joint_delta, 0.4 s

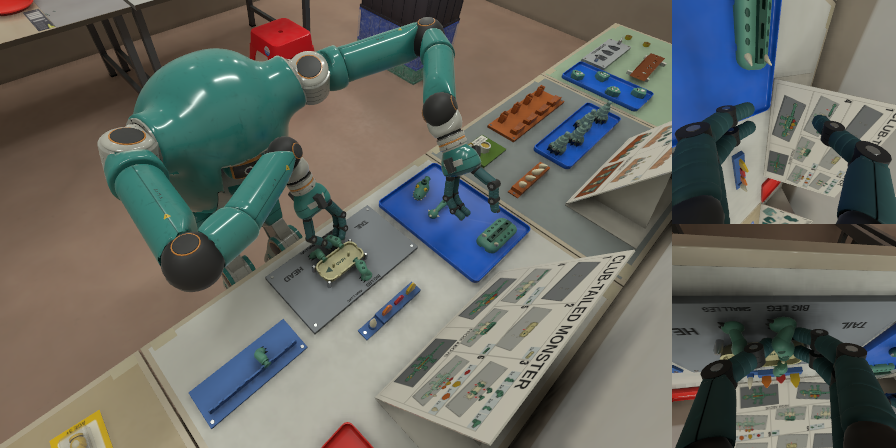R joints 122 38 -77 131 63 -95 25, 414 36 41, 51 13 -85, -12 99 8, 19, tips 0 -18 146, 12 17 146, -12 18 147. L joints 101 97 -62 122 -118 53 67, 614 289 131, 76 -12 -64, 65 10 75, 64, tips 0 41 145, 12 -40 146, -12 -40 146. Torso joints 331. Base. Camera 795 -324 777, -44 42 -79, 67 74 3

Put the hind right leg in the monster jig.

R495498495500492501501506t500496500i500503500m500503500 L500500500500500500500501t500500500i500500500m500500500
